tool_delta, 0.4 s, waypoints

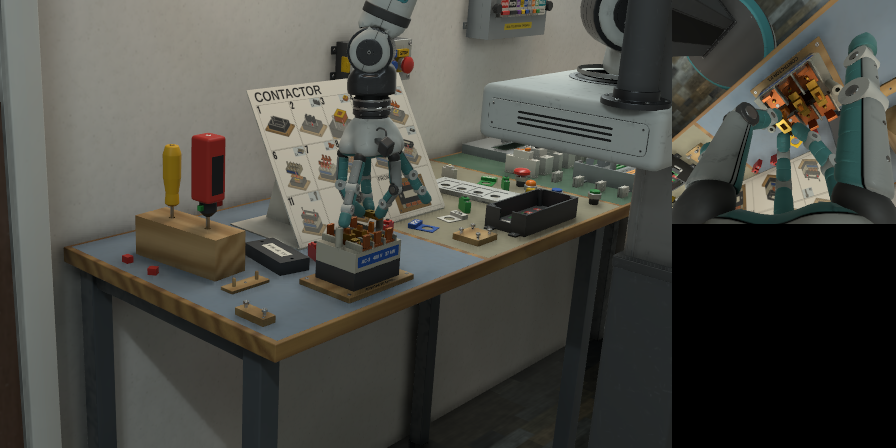R 76 426 1431, 5 100 -4, -72 7 69, 20, tips 0 -17 146, 100 -33 140, 11 14 147, -12 15 146, -100 -32 140. Base. Camera 548, 1 30 95, 100 -4 0

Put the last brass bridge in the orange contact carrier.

R499499502500500500486t500508496i501500500m494495496r506494496l500500500 B500500500
